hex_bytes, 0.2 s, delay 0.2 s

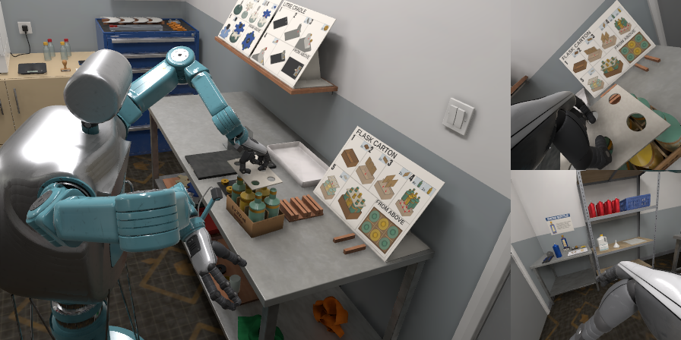R 17 651 667, 78 61 -9, -11 0 -99, 96, tips 15 -12 123, 21 106 124, 4 106 125. L 53 703 1221, 0 100 0, -86 0 -50, 16, tips 17 -25 107, 17 -67 108, 6 -44 63. Base. Camera 872, 4 49 87, 100 -8 0

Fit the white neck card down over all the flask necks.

800800800800800800000800800800800800800800800800800800800800800800FE5800800800800800800800800800800800800
